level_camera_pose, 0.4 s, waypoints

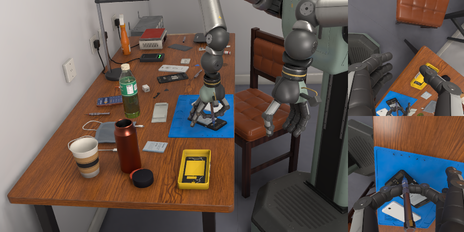R 88 710 1217, -1 100 10, -99 0 -13, 5, tips 0 -13 129, 23 81 144, 0 10 131, -23 81 144. L 245 554 861, -16 98 -8, -90 -18 -40, 52, tips 0 36 145, 23 -34 146, 0 -34 146, -23 -34 146. Base. Camera 770, -4 49 87, 100 8 0
R522678554499600510401500487005t500500500i500500500m500500500r500500500 L561638465484598492410482460052t500500500i500500500m500500500r500500500 B500500500

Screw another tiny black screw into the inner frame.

R522678555504599509409500540000t500521484i500501500m500467469r500501500 L561638465484598492410482460053
